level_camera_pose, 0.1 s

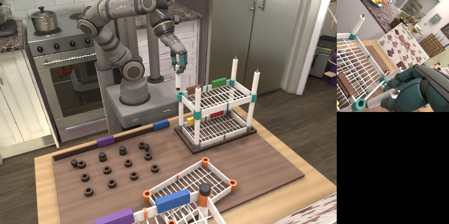R 19 392 799, -1 100 0, 57 0 -82, 8, tips 13 27 105, 21 48 106, 5 48 105. Base. Camera 663, -2 57 82, 100 3 0
R505598450499600500557500418008t500500500i500500500m500500500 B500500500

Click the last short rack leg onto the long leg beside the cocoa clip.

R507601451500600500557500418000t503517494i497489496m500494497
